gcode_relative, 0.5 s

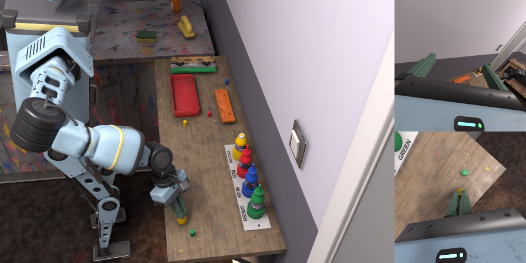R 297 -620 953, 25 -26 -93, -72 -70 1, 6. L 473 210 1312, 68 -73 -11, -72 -68 13, 110. Base. Camera 178 -1293 1898, 18 72 -68, 97 -24 0

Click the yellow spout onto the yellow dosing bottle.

T1 G91 G1 X59.3 Y58.7 Z59.0 A-0.1 B-0.1 C5.1 S0.0
